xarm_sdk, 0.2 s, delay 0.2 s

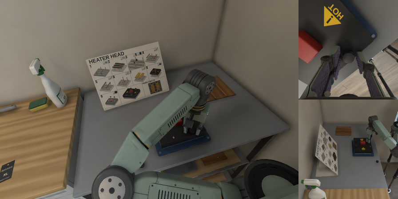R 515 29 931, 0 0 -100, -71 -70 0, 34. Base. Camera 211 235 1459, 71 -10 -69, -25 -96 -11
arm.set_servo_cartesian([514.7, 28.8, 931.0, 179.9, -0.1, -45.3])
arm.set_gripper_position(241)
base.move(0.0, 0.0, 0.0)

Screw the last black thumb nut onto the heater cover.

arm.set_servo_cartesian([509.2, 55.4, 986.7, 179.9, -0.2, -32.7])
arm.set_gripper_position(262)
base.move(0.1, 0.0, 0.0)
